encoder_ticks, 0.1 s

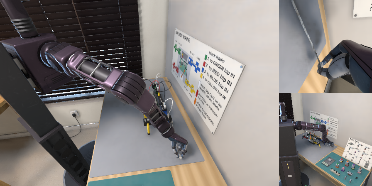R joints 12 83 -75 80 22 -54 91, 178 -648 40, -52 -38 -76, 62 -78 -4, 3, tips 13 27 104, 14 47 105, 6 38 53, -8 34 48, -18 34 44. Torso joints 714. Base. Camera -155 -695 646, 64 49 -60, 56 -83 -8
2180,2997,1190,2960,2293,1437,3079,3,13,27,104,14,47,105,6,38,53,-8,34,48,-18,34,44,714,0,0,2048

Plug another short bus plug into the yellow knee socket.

2184,3010,1199,2980,2404,1383,3065,1,16,42,100,16,35,100,6,38,53,-8,35,48,-18,35,43,714,0,0,2048
